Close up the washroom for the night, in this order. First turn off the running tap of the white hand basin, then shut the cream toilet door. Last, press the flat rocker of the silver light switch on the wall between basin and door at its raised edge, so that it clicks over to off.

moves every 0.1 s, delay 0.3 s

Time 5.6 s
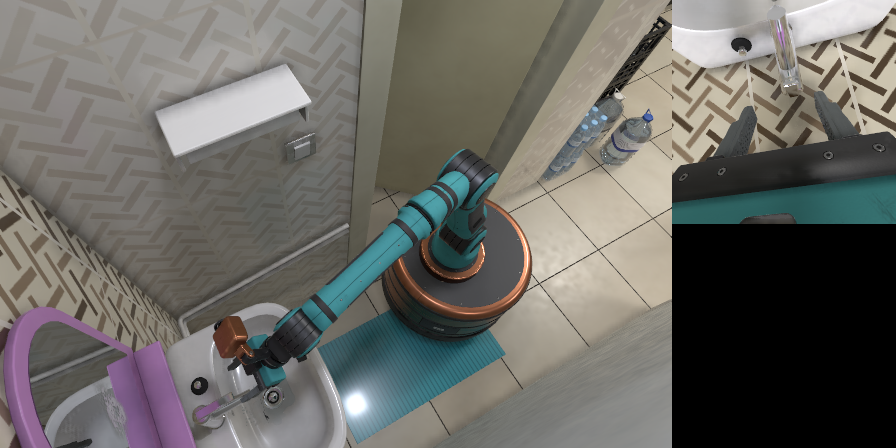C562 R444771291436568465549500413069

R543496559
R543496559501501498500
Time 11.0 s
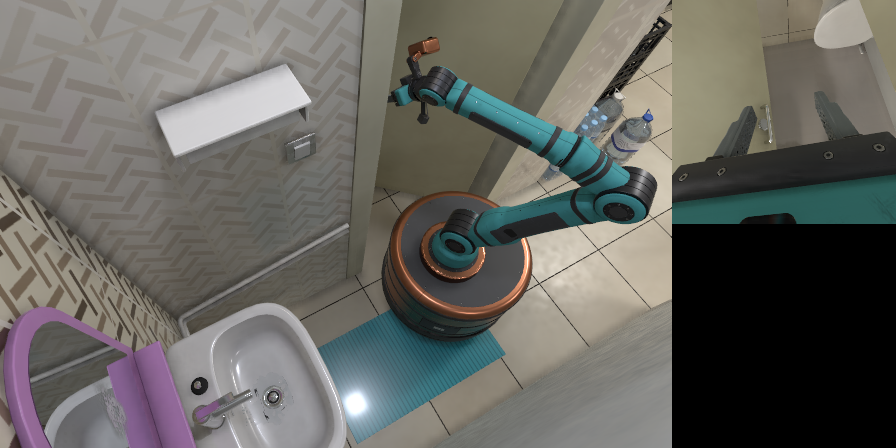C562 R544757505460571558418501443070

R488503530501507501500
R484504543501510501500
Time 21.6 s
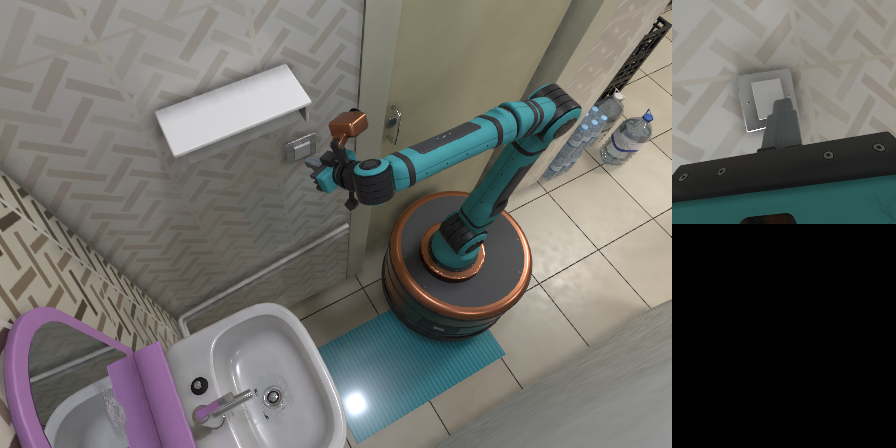C562 R482727417434548558434500425000

hold
hold
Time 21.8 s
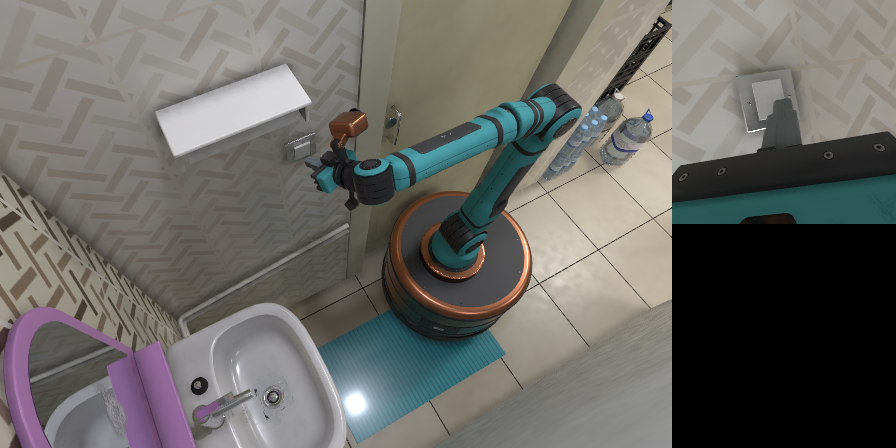C562 R482727417434548558434500425000

R497501502
R494502508
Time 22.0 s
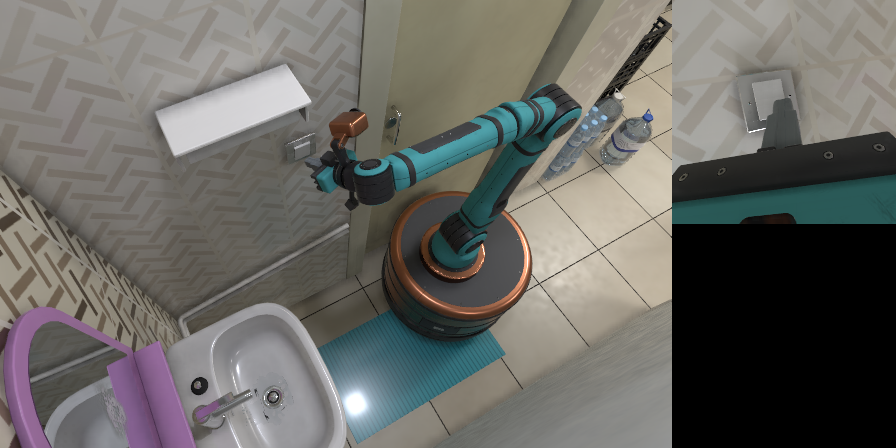C562 R482727417434548558434500425000

R490503515
R488504519
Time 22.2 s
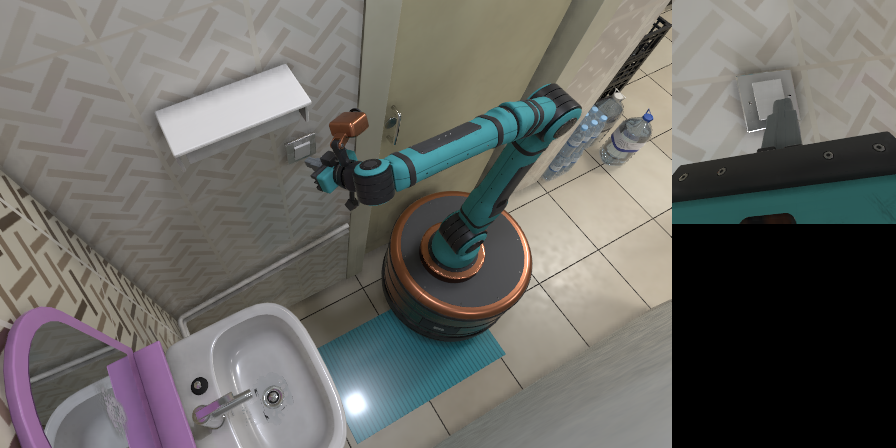C562 R482727417434548558434500425000

R489503518
R491502514
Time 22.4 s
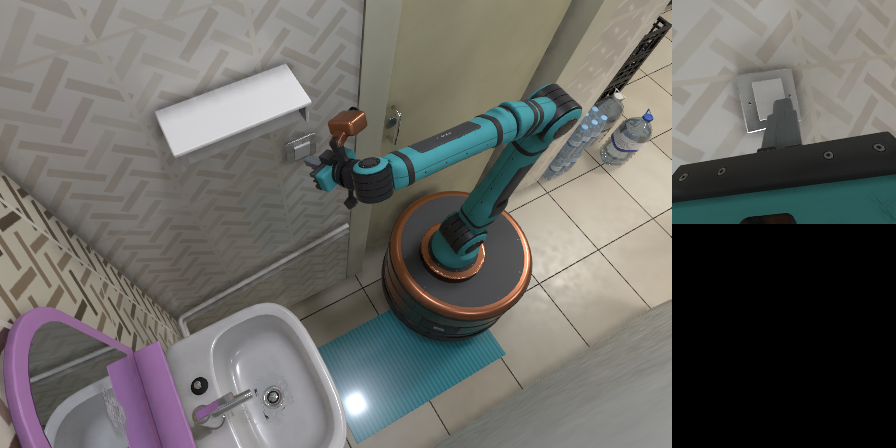C562 R481727419434549558434500425000

R493501511
R494501508
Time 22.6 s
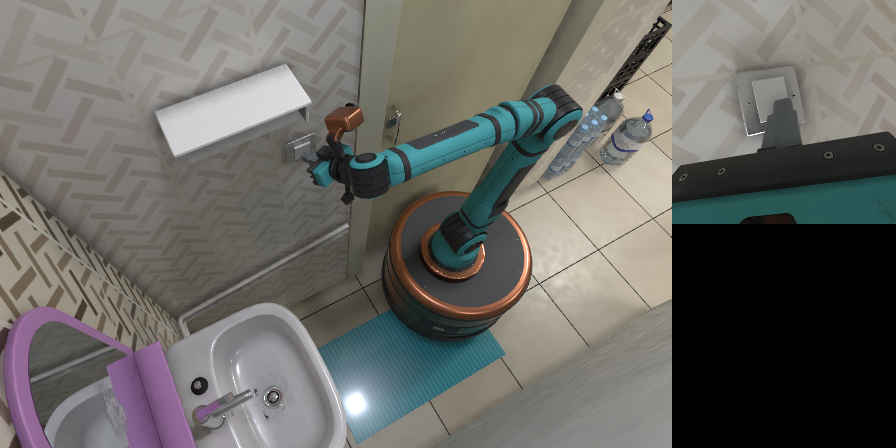C562 R479728422434549558434500425000

R495502506
hold
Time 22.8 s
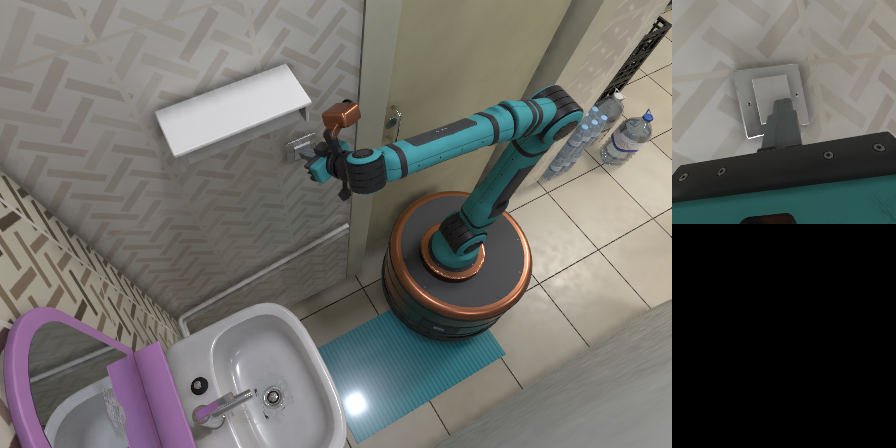C562 R477728425434549558434500425000

hold
hold
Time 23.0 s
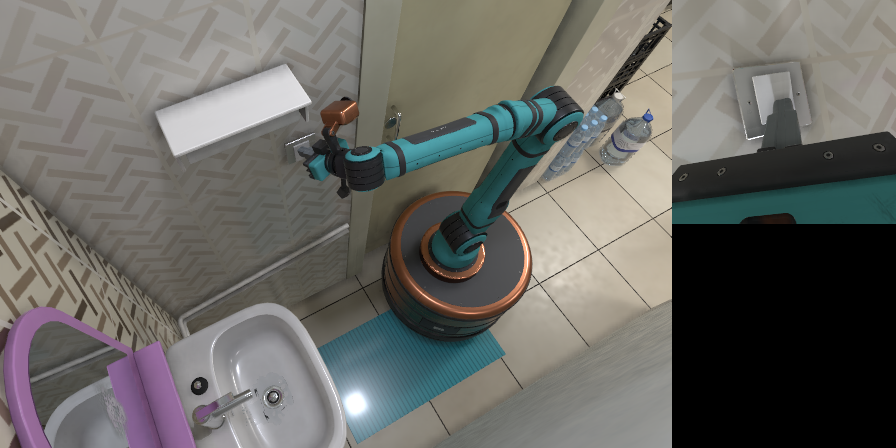C562 R477728426434549558434500425000

R501501495
R505502486500500500540
